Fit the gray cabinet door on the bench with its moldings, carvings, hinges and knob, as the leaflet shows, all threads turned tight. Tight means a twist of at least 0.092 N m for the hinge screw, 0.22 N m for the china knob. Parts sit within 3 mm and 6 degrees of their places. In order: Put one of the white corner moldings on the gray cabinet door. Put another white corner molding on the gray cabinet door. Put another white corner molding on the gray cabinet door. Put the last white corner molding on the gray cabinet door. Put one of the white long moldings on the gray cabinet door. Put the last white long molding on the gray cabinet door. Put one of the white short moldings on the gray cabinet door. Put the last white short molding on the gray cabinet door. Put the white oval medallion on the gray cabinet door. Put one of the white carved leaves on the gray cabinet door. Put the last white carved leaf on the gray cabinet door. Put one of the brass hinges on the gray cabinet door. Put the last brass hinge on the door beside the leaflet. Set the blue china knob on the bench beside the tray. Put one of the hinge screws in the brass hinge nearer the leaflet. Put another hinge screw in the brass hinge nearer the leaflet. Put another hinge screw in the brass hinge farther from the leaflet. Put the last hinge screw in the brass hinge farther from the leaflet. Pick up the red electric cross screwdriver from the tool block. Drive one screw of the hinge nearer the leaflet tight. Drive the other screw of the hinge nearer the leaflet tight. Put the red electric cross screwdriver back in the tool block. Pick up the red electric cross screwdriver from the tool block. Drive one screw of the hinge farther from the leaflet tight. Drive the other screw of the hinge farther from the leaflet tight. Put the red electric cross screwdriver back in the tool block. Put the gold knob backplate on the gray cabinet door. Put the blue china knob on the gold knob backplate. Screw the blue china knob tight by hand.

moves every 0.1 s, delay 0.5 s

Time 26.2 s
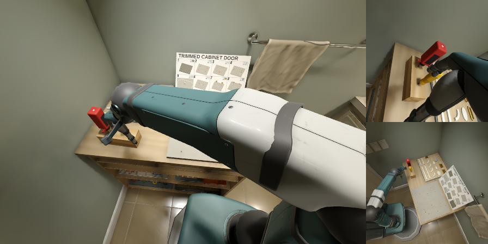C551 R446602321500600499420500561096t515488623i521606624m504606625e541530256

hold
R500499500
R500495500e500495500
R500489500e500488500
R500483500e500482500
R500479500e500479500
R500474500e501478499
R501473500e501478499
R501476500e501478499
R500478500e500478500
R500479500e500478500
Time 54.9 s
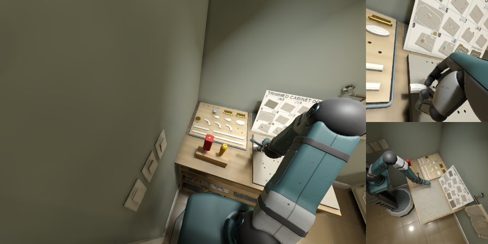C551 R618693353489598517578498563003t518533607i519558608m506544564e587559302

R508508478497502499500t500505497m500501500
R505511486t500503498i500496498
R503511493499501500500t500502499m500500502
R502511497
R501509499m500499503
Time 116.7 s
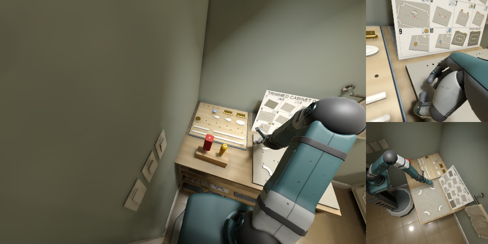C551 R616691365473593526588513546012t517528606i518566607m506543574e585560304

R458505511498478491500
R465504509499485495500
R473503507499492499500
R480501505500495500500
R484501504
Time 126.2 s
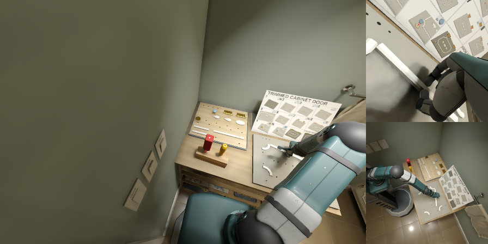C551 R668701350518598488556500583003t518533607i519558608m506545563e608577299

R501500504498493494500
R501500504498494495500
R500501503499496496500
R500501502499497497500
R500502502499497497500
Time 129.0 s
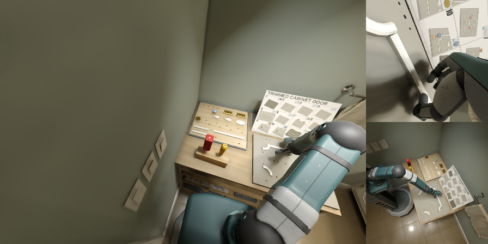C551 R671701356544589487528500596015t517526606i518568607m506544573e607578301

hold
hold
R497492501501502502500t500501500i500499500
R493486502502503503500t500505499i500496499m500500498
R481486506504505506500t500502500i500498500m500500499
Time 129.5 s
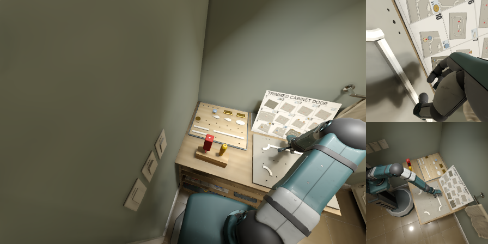C551 R671695356544589487528500596014t517526606i518568607m506544574e605574300

R467490511506506509500t501505498i501495498m500500498
R456494515506505510500t501499501i500501501m500500501
R451496516505504510500t500498501
R449498517505503510500
R449500517504503510500
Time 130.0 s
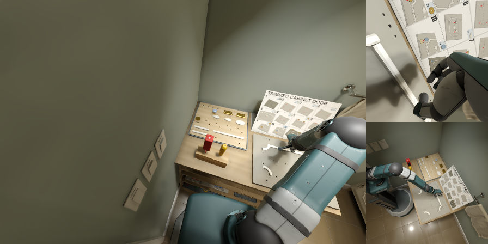C551 R669691356541590488531499595011t517529606i518566607m506544573e602570299

R448501517504502509500
R448502517504501509500
R448503518503500508500
R447504518502499508500
R446504519502499508500
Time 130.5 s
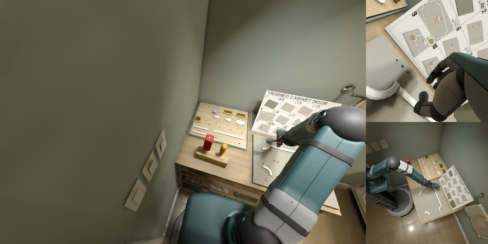C551 R647689363526596494538496592011t517528607i518566608m506544574e595565302

R446504518502499508500
R447505518501498507500
R448506518501498507500
R452507516501498506500
R459507513500497505500
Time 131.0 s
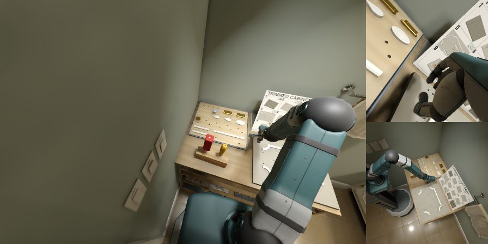C551 R617690373509600499540497592012t517528607i518566608m506544574e582562308

R467505511500496503500
R474504509500496501500
R481504506500496500500
R485503504500497500500
R491502503
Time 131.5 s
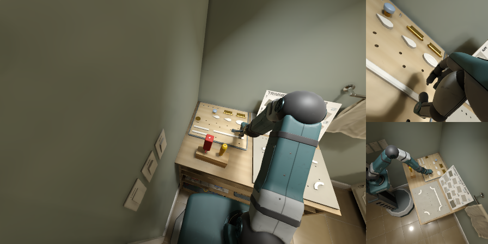C551 R593693381498600502537499593012t517528607i518566608m506544574e573563313

hold
hold
hold
R500509500
R501519501
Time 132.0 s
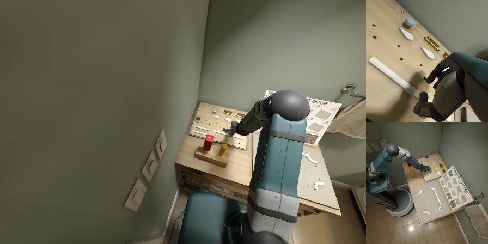C551 R581695385496600501531500595012t517528607i518566608m506544574e567565316

R501520501
R500515501
R500509499
R500505500
hold
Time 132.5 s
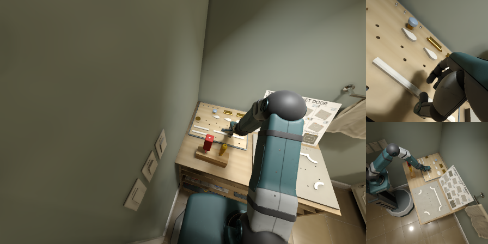C551 R580698386495600501531501595012t517528607i518566608m506544574e567566317

hold
hold
Rt500505500i500495500
hold
Ri500495500
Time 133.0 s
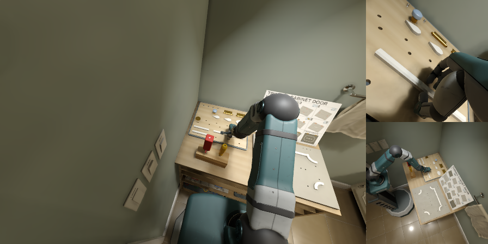C551 R580704386495600501531500595012t517528607i518566608m506544574e568572320

Ri501495500
Ri501495500
Rt500498500i500495500
Ri500499499
Rt500502498i500498498
Rt501504498i501498498m500500497
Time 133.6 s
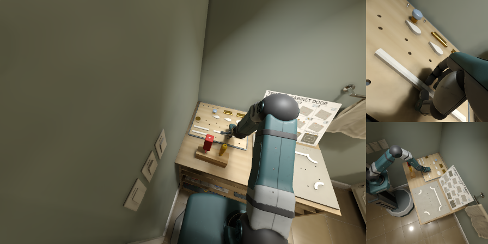C551 R580704386496600501531500595004t517533607i518560608m506544574e568572321

Ri501497499
Rt501504498i501495498m500500497
Rt500504498m500500497
Ri501494497m500500497
Rt500505497i501493497m500500497
hold
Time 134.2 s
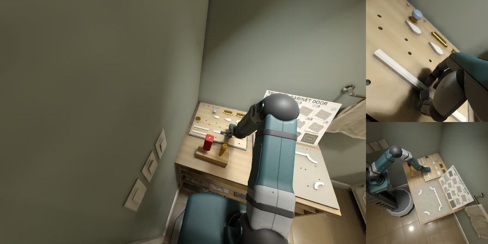C551 R580704386496600501531500595003t518533606i519558607m506544572e568572321

R500499500m500500497
R500495500
R500490500
R500485500m500501497
R506484496500502500500
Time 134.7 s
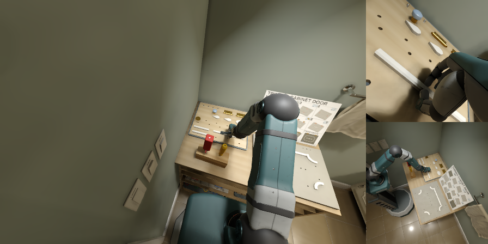C551 R580704386496600501531500595003t518533607i519558608m507544568e568572321

R516486487500504500500
R527488478500507500500
R537491470500509500500
R542493466500511500500
R544495464500511500500
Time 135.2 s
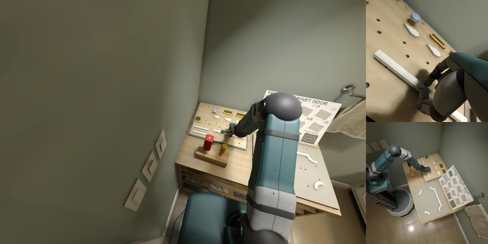C551 R580700386496600501531500595003t518533607i519558608m507544565e567569319

R545496463499512500500
R546497463499512500500
R546498463500513500500
R546498463500513499500
R546498463500513499500
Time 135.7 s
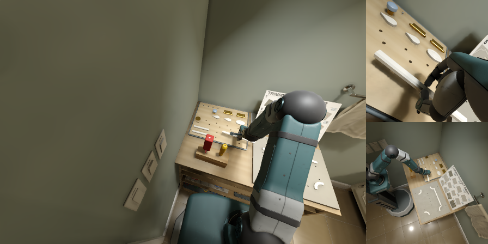C551 R595694374496600502543500590003t518533607i519558608m507545563e574562311

R547498463499513500500
R547499462499513500500
R547500462500513499500
R547501462500513499500
R546501462499513500500
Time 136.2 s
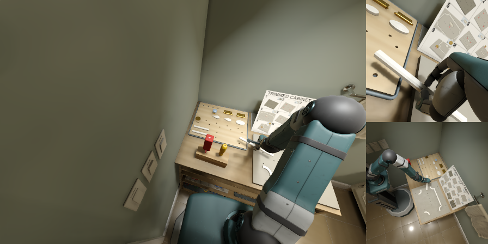C551 R620693354496600503564500577003t518533607i519558608m507545563e588558300

R544502463499512500500
R540503465500511499500
R535504471500509499500
R528505476500507500500
R520507483499505500500
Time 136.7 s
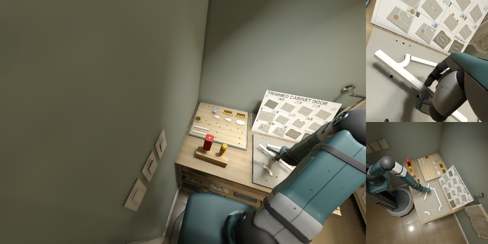C551 R643693335497600504580500560003t518533607i519558608m507545563e599559290

R512510489
R506512494500501499500
R503512497
R501509498
R500508499
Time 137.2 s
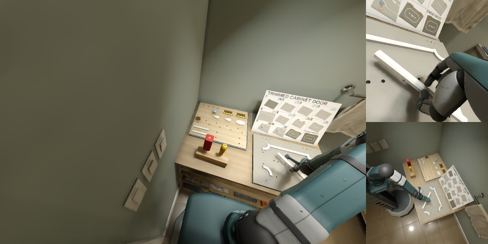C551 R660694321497600504589500546003t518533607i519558608m507545563e606562284

R500505500
hold
hold
R501501501
R503500501
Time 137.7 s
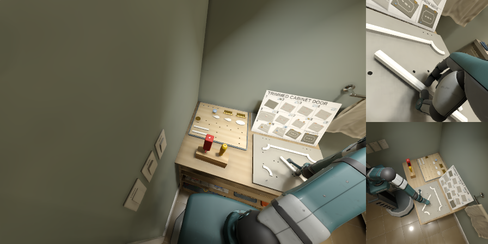C551 R663700318498600504590500544003t518533607i519558608m507545563e610566284

R505500502
R505501502
R504501502
R504501502
R503501501500500500500
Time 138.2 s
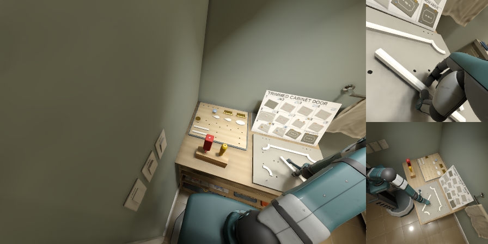C551 R664701318498600504590500544003t518533607i519558608m507545563e611567284

hold
hold
R500502500
hold
R499501500
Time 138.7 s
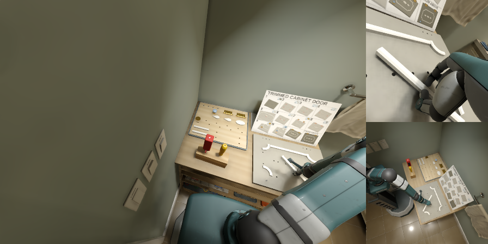C551 R666701319498600504590500544003t518533607i519558608m507545563e612568284

Rt499504498i501493496
hold
hold
R498500499499498500500
R496500499497496499500
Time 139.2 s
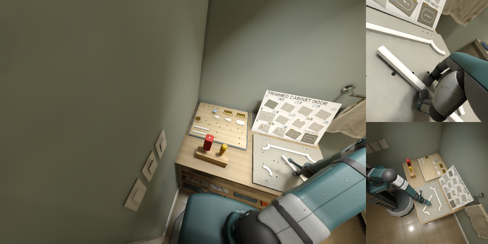C551 R666701319498600504590500544003t518533607i519558608m507545563e612568284

R493500498495492497500
R492500497493488495500
R491500496492486495500
R491500495491486494500
R492500495492486494500
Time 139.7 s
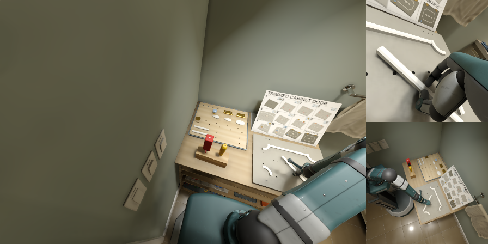C551 R665701319498600502589500546003t518533607i518557608m507545563e611568284

R492500494492486493500
R493499494492486492500
R492499494492486492500
R493500494493487492500
R493500493493488491500
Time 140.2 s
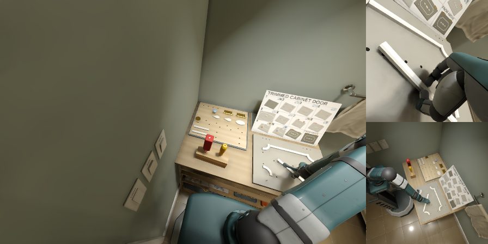C551 R661701316509599489575500566003t517533607i518557608m507545563e610566285

R494500493493488490500
R494500493493488490500
R494501493494488489500
R495500493494489488500
R496500494495491489500
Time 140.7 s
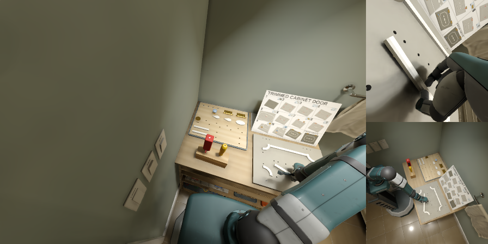C551 R658701312528594480557500582003t517533607i518557608m507545563e609565285

R497501494496493491500i501495497
R497501495497495494500t500505497i501494497
R498501496t500504497i501495497
R499502497t500505497i501494497
R499502497
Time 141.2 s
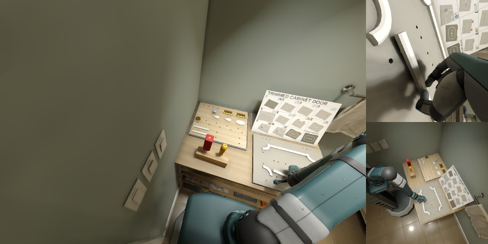C551 R656700309548585479541500591003t517533607i519556608m507545563e610566285

R499502497500501500500
R499503497
R500504498
hold
hold
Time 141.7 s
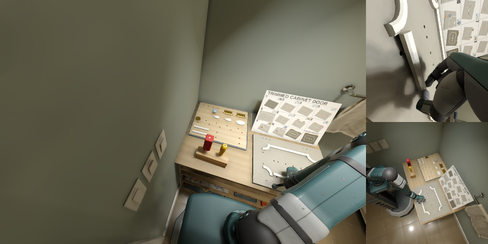C551 R655700307556580479535500594003t517533607i519557607m507545563e611568286

Rt501504498i501496498
Rt500501499i500498499
Rt500499500i500501500
Rt500496501i500503500
Rt500494501i500505500
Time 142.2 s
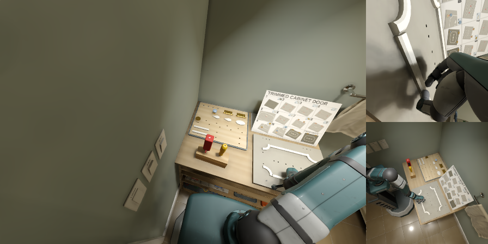C551 R655701307556580478536500593002t517533607i519557607m507545563e611569286

Rt500493500i499510500m500499505
Rt500496499m500498507
R500500501m500499509
hold
R500499500t501500500m500501504
R500497500
R500494500
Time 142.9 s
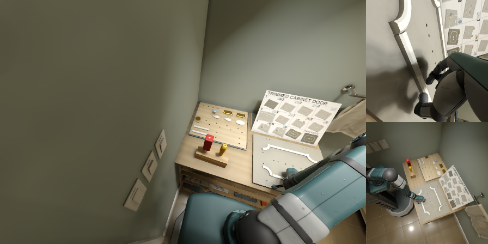C551 R655701307555580478536500593013t516527607i518564607m507544565e611569286

R500490500m500500501
R500485500
R499482500
R500487500
R500495500
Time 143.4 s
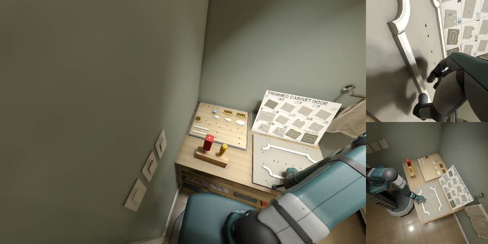C551 R655700307555580478536500593015t517526607i518568607m507544573e611568285

hold
hold
hold
hold
hold
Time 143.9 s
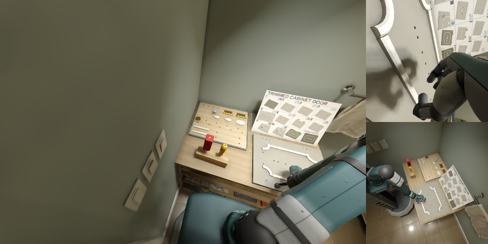C551 R655694307555580478536500593015t517526607i518568607m507544574e607562283

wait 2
R500494503501501501500t500502499i500499500
R499488509503502503500t500506498i500496499m500500498
R492487520506502506500t500503499i500498500m499500500
R482490531508503509500t500505499i500495499m500500498
R473493538509502511500t500498501i500501501m500500501
R466495540509502512500
R461497540509501512500
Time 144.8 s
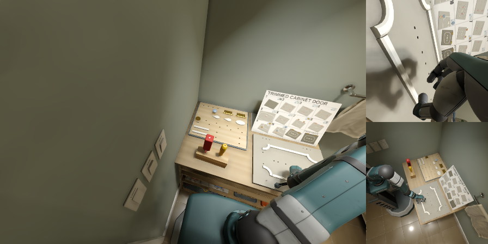C551 R655693307555581479536500593015t517526607i518568607m507544574e606561283

R460498539508500511500
R459499538507499511500
R458500538506499511500
R457500537505499511500
R456500537504499511500
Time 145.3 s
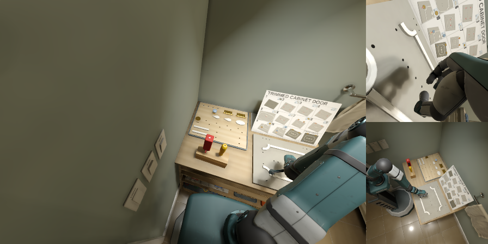C551 R644689323540591488541494591010t517529606i518565607m506544574e598556288

R456501536504499510500
R455501536504499510500
R454502535503499510500
R455502535502499510500
R454502534501498509500
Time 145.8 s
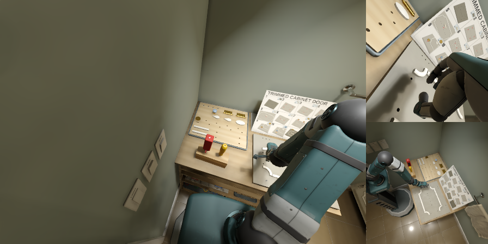C551 R621689344520598499542492590012t517528606i518566608m506544574e585554298

R454502533501498509500
R453503533501499509500
R453503532501499509500
R453503532500499509500
R452504531500499508500
